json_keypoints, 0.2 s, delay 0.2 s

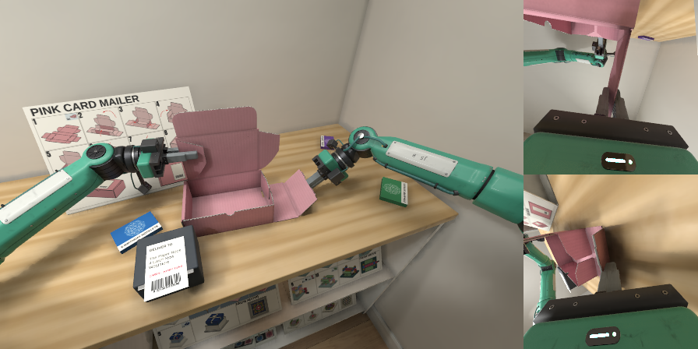R 621 -94 36, -20 71 -67, 22 -64 -74, 0. L 593 217 168, 28 -96 -2, 96 28 4, 8. Base. Camera 138 5 487, 76 5 -64, 7 -100 0
{"right": {"points": [644.5, -179.6, 116.6, 618.4, -87.9, 43.1, 622.7, -100.6, 28.3]}, "left": {"points": [559.8, 331.8, 171.0, 606.5, 220.4, 168.8, 579.7, 212.7, 167.6]}, "base": [0.0, 0.0, 0.000]}

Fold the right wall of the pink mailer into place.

{"right": {"points": [634.2, -141.8, 133.9, 605.2, -22.7, 102.1, 634.0, -60.5, 36.7]}, "left": {"points": [559.9, 328.5, 165.9, 603.2, 216.2, 161.1, 583.9, 210.6, 160.5]}, "base": [0.0, 0.1, 0.001]}
